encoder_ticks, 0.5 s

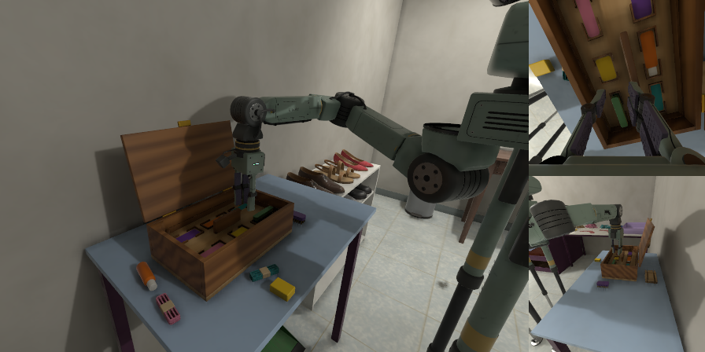R joints 33 106 -84 110 -73 89 4, 642 193 140, 0 2 -100, 96 -27 -1, 36. Torso joints 615. Base. Camera 218 648 456, 58 -73 -36, -77 -63 3
2421,3255,1090,3300,1221,3057,2090,36,615,0,0,2048

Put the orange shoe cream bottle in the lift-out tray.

2173,3300,1007,3098,1225,3015,2520,41,615,0,0,2048
